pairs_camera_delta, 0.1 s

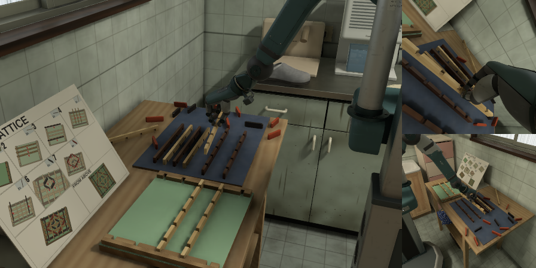R 48 -37 1307, -3 80 59, -95 -21 23, 0, tips 15 37 124, 17 55 125, 6 44 64. Base. Camera 662, 1 -89 -45

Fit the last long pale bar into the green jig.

position x=-13 y=-3 z=+4 rotation rx=+0.2 ry=+0.1 rz=+0.1 thumb thumb_x=+1 thumb_y=+9 thumb_z=-3 index index_x=+1 index_y=-9 index_z=-3 middle middle_x=+0 middle_y=+0 middle_z=-1
